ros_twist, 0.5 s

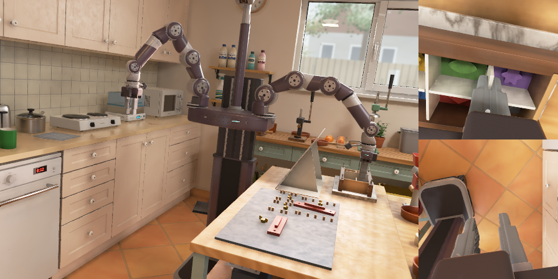R 320 -434 262, 0 0 -100, 0 -100 0, 27. L 57 694 90, 0 0 -100, 100 0 0, 3. Base. Camera 1880 579 486, -92 -34 -18, -36 93 10

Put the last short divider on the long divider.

right_twist: {linear: {x: 0.000, y: 0.001, z: 0.000}, angular: {x: 0.00, y: 0.00, z: 0.00}}
right_gripper: {position: 0.027}
left_twist: {linear: {x: -0.004, y: 0.001, z: -0.024}, angular: {x: 0.01, y: -0.01, z: 0.00}}
left_gripper: {position: 0.000}
cmd_vel: {linear: {x: 0.000, y: 0.000}, angular: {z: 0.000}}
